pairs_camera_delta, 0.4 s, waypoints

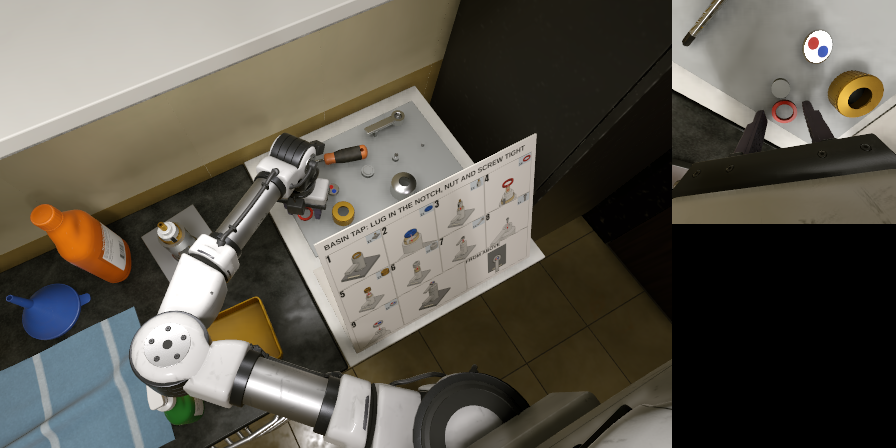R -69 -29 932, 2 39 92, 98 17 -10, 50. Base. Camera 871, -1 -38 -92

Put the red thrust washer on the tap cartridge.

position x=+0 y=+0 z=+0 rotation rx=+0.1 ry=+0.1 rz=-0.1 grip=-50 | base forward=+0 left=+0 turn_left=+0.0
